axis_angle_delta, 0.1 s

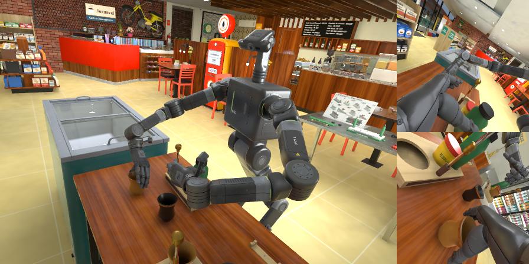R 556 -9 71, 33 16 -93, -45 89 0, 96, tips 15 -13 123, 21 105 124, 4 106 126, -13 107 122, -28 101 104. L 399 199 241, -64 -69 -33, -72 69 -4, 96, tips 15 12 123, 21 -105 124, 4 -106 125, -13 -107 122, -27 -101 104. Base. Camera 705 893 703, -40 -83 -38, -91 39 10

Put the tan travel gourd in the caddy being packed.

right position: 0.0 0.0 0.0; rotation: -0.61 -0.52 -0.59 0.1; gripper: 8.5; thumb: 0.0 1.0 0.1; index: 0.0 -1.4 0.1; middle: 0.0 -1.0 -0.1; ring: 0.0 -1.0 0.0; little: 0.0 -1.0 0.4
left position: 0.0 0.0 0.0; thumb: 0.0 0.0 0.0; index: 0.0 -0.1 0.0; middle: 0.0 0.0 0.0; ring: 0.0 0.0 0.0; little: -0.1 -0.3 -0.2
base: 0.0 0.0 0.0
